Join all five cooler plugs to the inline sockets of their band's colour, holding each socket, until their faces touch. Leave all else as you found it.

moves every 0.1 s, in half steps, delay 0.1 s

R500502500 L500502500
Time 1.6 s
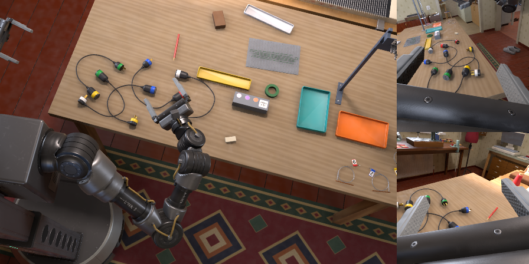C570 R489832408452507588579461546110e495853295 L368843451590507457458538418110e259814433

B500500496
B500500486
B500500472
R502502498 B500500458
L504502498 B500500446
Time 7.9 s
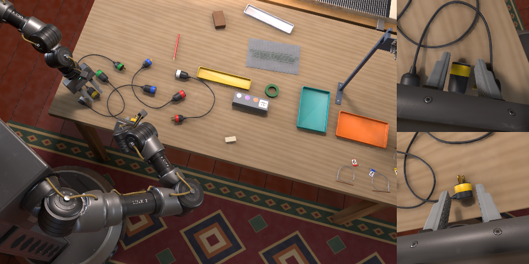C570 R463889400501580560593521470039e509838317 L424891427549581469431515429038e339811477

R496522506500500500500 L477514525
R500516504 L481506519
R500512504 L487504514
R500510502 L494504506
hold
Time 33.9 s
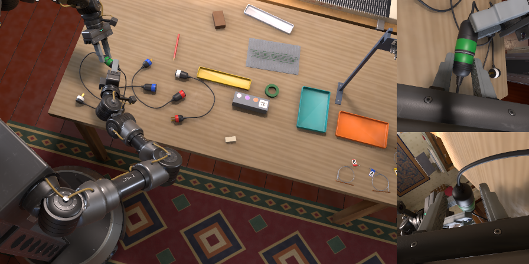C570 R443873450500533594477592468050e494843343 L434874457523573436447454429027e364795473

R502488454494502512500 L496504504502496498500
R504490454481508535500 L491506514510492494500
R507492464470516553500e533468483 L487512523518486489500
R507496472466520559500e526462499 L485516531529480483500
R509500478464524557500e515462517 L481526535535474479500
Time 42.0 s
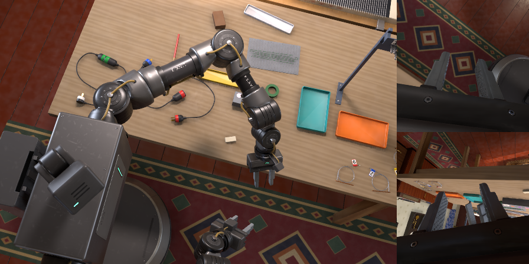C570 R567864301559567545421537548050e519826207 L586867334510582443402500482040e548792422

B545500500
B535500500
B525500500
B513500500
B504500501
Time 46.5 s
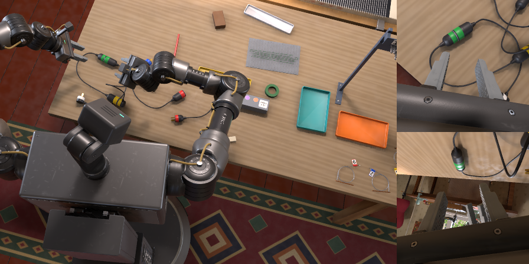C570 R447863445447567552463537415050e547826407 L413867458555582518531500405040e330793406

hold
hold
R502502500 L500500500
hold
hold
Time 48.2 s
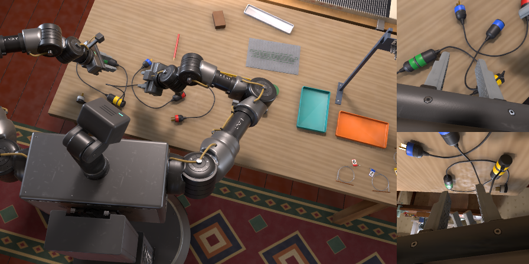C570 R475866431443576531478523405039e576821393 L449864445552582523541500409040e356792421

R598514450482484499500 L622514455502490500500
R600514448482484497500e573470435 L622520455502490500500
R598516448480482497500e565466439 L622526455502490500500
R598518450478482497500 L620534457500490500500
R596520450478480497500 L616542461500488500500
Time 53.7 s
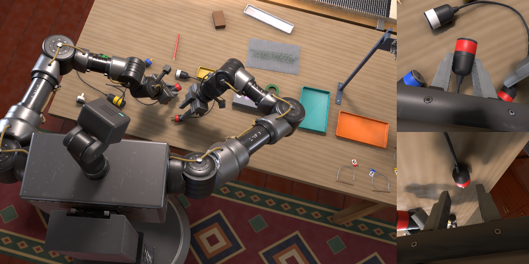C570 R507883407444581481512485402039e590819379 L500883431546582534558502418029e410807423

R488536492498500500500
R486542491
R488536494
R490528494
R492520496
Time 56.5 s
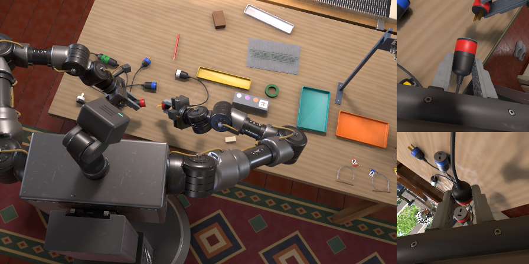C570 R491875412444561556510572432027e594839357 L465875409561575475516457411029e362807422

R490504504522506495500 L500522496
L502510500496504498500
L500504500
hold
hold
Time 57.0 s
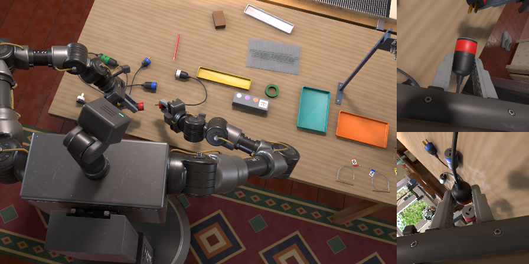C570 R490875412447556564510578439027e591847351 L465877409562572468510452413029e363810421

hold
R490504498500496504500 L510502502500504498500
R480502495498494506500 L520504505500506494500
R478502497498494508500 L524504505500506492500
R482502499500494506500 L520504505502504494500
R486504497 L512502500
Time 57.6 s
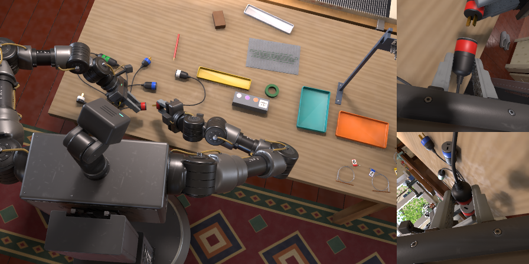C570 R486876412443555561509578438027e590848352 L468878410563569466505452412029e366811422

L506502500
R496502498
L502502500
hold
hold
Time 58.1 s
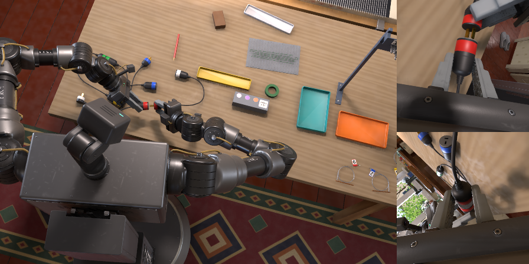C570 R485876412442554561509578439027e589848352 L470878410563569466504453412029e367811422

hold
R500502500 L500502498500502498500
R500504502500500502500
R498504502
L502502500
R496500500
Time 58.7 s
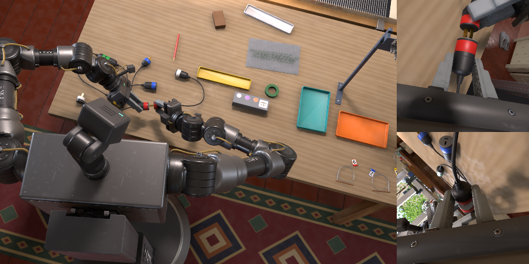C570 R484876412441554560509578439027e589849351 L470878410564569465503453412029e367812422

R496502498 L504500500
R492502498 L506500500
R490502500 L510500500
R488504500 L514500501500498498500
R484504499500498502500 L516500501500498496500
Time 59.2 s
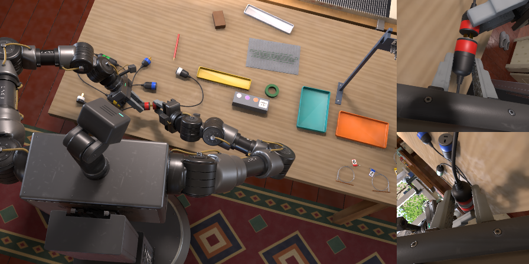C570 R483876412442554561509578439027e588850352 L471878410563569465504453412029e368812422

R482504499500496502500 L516502499
R480502499 L520498499500500494500
R478502497500496504500 L522498499
hold
R486500497 L514498499
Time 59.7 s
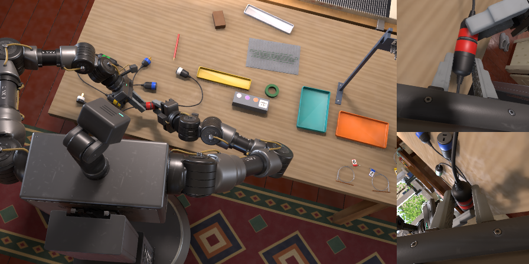C570 R482876412442554561509578438027e587851353 L472878410564569465504452412029e369812422

R492498498500496504500 L508498498500500496500
R498500498500498502500 L502498498500500498500
R502502500 L496500498500500500500
R504502500500500500500 L496502500
L496502500
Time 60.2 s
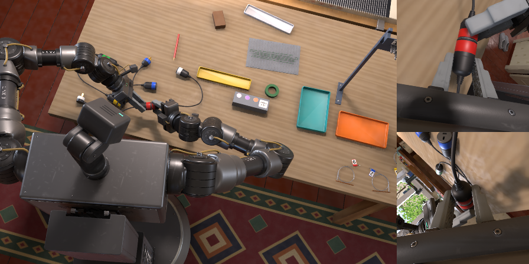C570 R482876412441554560509578438027e587850352 L472878410564569466504452412029e369812422

hold
hold
R504502500500500500523
hold
hold
hold
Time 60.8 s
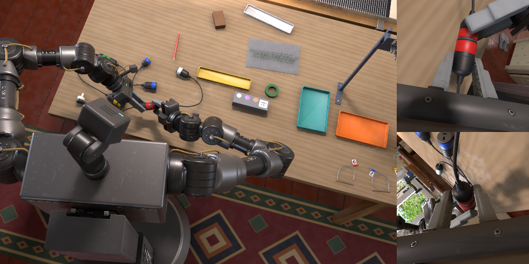C570 R483876412441554560509578438047e588850352 L472878410564568465504452412029e368812422

hold
R500504500
R506498494
R519490485
R539482476 L500504502504504500500
R557480470 L500508502510510498500
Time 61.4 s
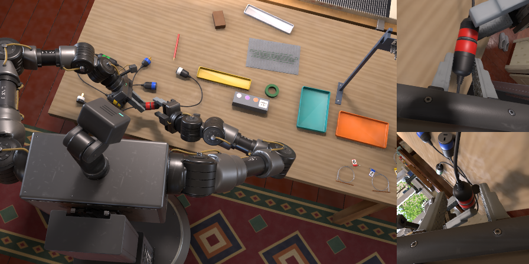C570 R485874410441554560509578438050e591846350 L472878410564568465503452412029e368812422

R575482473 L500512504518518497500
R587486477e566408441 L500516508526526497500
R589492482e561402438 L500518512532534495500
R583496487 L502522512536540495500
R566500491 L502526512538542496500
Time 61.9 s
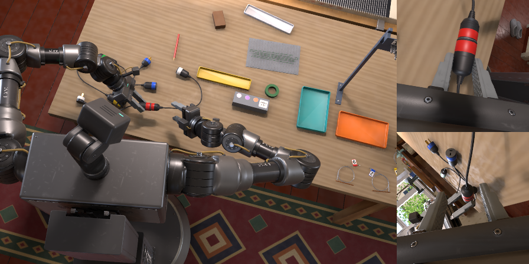C570 R505870404441554560509578438050e606825336 L472881412559574467483471406029e374808424

R550500494 L503530514538544496500
R530502497 L504534512534540495500
R514502501 L504540510526532497500
L502542506518522499500
L500538502
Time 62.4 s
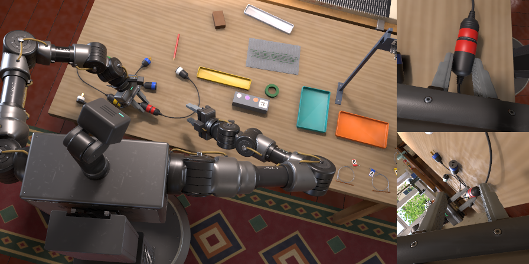C570 R514870403441554560509578438050e609818331 L473889415550581471452498412029e382807425

L498526500
L498514500500500500500
hold
hold
hold
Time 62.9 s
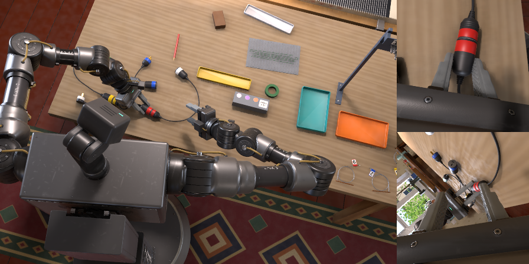C570 R514870403441554560509578438050e609818331 L473893415550582471449500414029e383808425

hold
L498502500500500500513
hold
hold
hold
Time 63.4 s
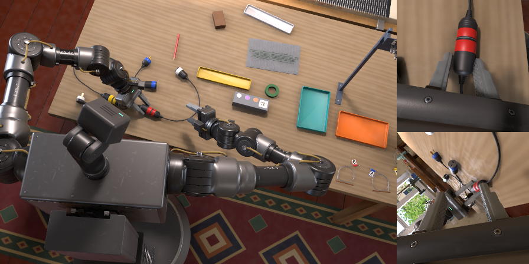C570 R514870403441554560509578438050e609818331 L473893415549582471449500414042e383808425

hold
hold
hold
hold
hold
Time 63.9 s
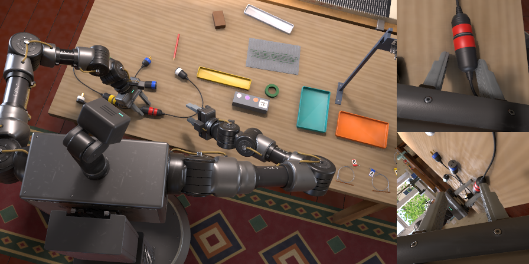C570 R514870403441554560509578438050e609818331 L473893415550582471449500414042e383808425

hold
hold
R500502500500500500489 L496476504
L488446510498498500500
L475422521492484504500
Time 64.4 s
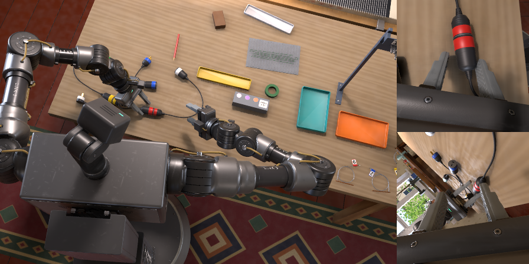C570 R514870404441554560509578438040e609818331 L471886416550582471451499413042e381805426

L465420527484468509500
L463434531473446515500
L467454527465430519500e452474494
L471472523461422518500
R496502500 L473476525459418518500
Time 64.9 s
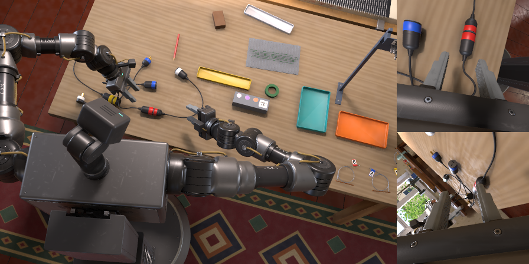C570 R514870404441554560509578438039e609818331 L463873422553582476496474403042e369797425

R476508509492498502500 L471480525459418518500
R451514520484494503500 L471482527459420516500
R423526531478490503500 L471486527457420514500
R405536532474486501500 L471490529457420512500
R391540532474480495500 L469492527458420510500
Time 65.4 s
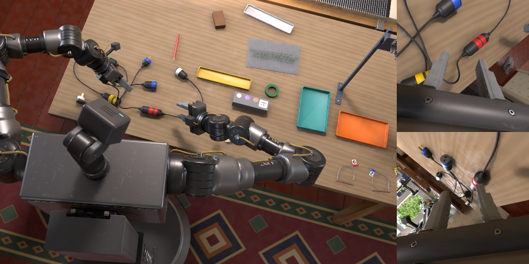C570 R497875409436561546513568428039e602830347 L455868429556582486565446446042e359799422

R385542529474476489500e407544662 L469494527456418508500
R385546529477472479500 L471496525454418506500
R391550534479470469500 L473498525454420506500e469508487
R404556546484470455500 L473504523456422504500e471510487
R423558561492470440511 L475506523456420502500
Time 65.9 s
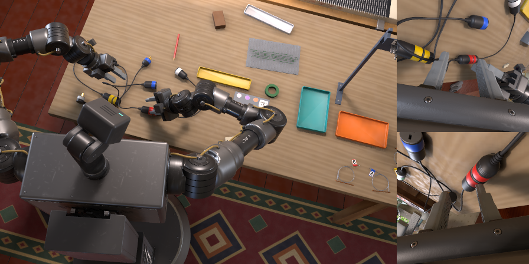C570 R472886417443579521541550424039e572837388 L449867435559581493580442515042e350803418

R452550586505474428500e316412653 L477508521454420502500
R482536607517480421500e317370633 L479510519452422500500
R511510625529488423500e326348601 L481514517452422498500
R526492639537494429500e335354565 L485518517452422496500
R529470629538500441500e349374534 L489520518454426494500
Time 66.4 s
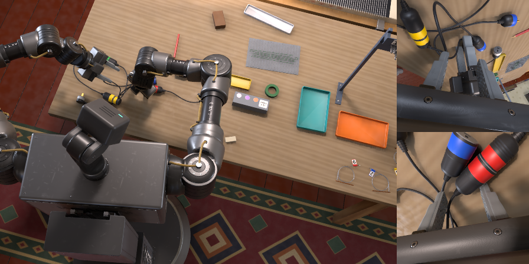C570 R468891447502594533576520439050e527808417 L443870440562579503539466586042e345809414

R525456613540504452489e367402513 L492522512458434494500
R517458585535504463500 L496526506468448497500
R510470558527502473500 L498530504480466497500
R507488532 L502522502490482498500
R504500510504500494500
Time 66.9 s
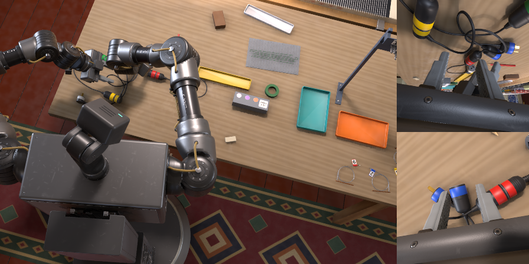C570 R471883464524581553579515441039e504795417 L442876442563578507507485599042e343816411

hold
hold
hold
hold
hold
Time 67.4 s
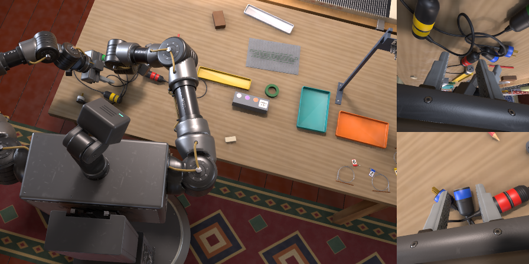C570 R471883464525581553579515441039e504795417 L442876442563578508507485599042e343816411

hold
L500502500
hold
hold
hold
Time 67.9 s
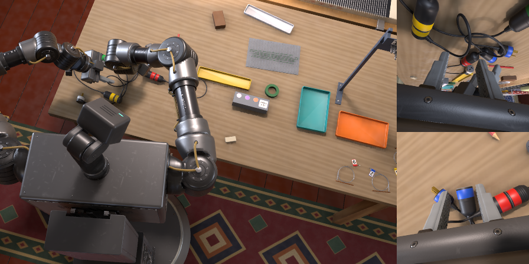C570 R471883464525581553579515441039e504795417 L442876442563578508507485599042e343816411

hold
hold
hold
hold
hold
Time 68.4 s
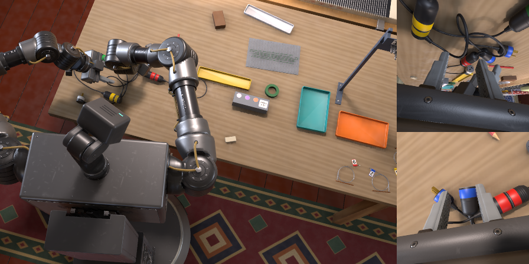C570 R471883464525581553579515441039e504795417 L442876442563578508507485599042e343816411

hold
R512478498500506512503e528462503 L486496491496486502497e502498500
R528452495497512526500e568434507 L471490483490472504500e473490487
R552428490492522544500 L451488470486454503500e451486474
R571420483488530556500 L438490459482442503500
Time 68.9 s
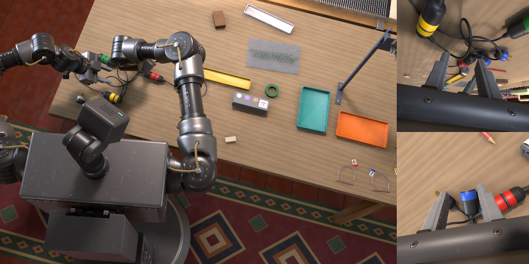C570 R476875463516585550571525435042e516785418 L437874439559579514490490599039e338815409

R589422482481540565500 L426494451480434501500
R597436480473544571500 L420498451482430499500
R601460478465546573500 L416506451482426495500
R601484478461548570500 L420514453484426493500
R591520480453550568500 L430522459486426491500
